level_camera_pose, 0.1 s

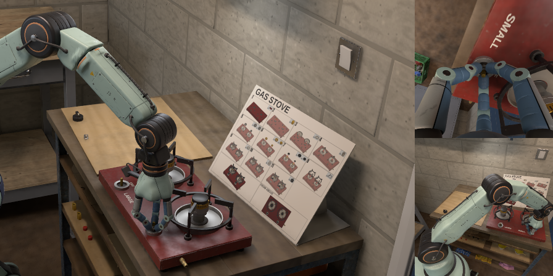R -71 915 1302, 1 100 0, 91 0 41, 9, tips 0 -12 146, 10 6 146, -12 7 146. Base. Camera 988, 3 46 89, 100 -7 0
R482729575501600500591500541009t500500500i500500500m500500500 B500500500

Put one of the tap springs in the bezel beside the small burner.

R482729575501600500591499541000t500502499i498498498m504498498
